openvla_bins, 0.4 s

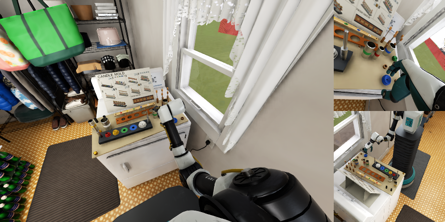R 31 45 747, 1 71 71, -3 -71 70, 47, tips 15 15 124, 24 78 125, 7 78 125, -10 40 66, -22 39 60. Base. Head -26 43. Camera 1558, 0 -73 -69

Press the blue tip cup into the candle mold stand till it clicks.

144 121 156 123 160 162 127 128 128 128 128 128 128 128 128 128 128 128 128 128 128 128 128 128 128 128 128
